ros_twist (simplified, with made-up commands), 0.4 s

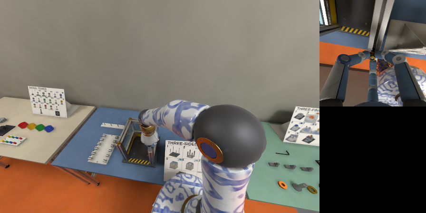R 315 267 258, 0 0 -100, -31 -95 0, 14, tips 0 -16 146, 13 7 146, -13 8 147. Base. Camera 22 164 852, 73 12 -67, 16 -99 0

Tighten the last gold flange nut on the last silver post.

twist: {linear: {x: -0.003, y: 0.000, z: 0.006}, angular: {x: -0.01, y: 0.02, z: 0.76}}
gripper: {position: 0.019}
thumb: {thumb_x: 0.000, thumb_y: 0.000, thumb_z: -0.002}
index: {index_x: 0.006, index_y: 0.004, index_z: 0.000}
middle: {middle_x: -0.006, middle_y: 0.003, middle_z: 0.000}
cmd_vel: {linear: {x: 0.000, y: 0.000}, angular: {z: 0.000}}
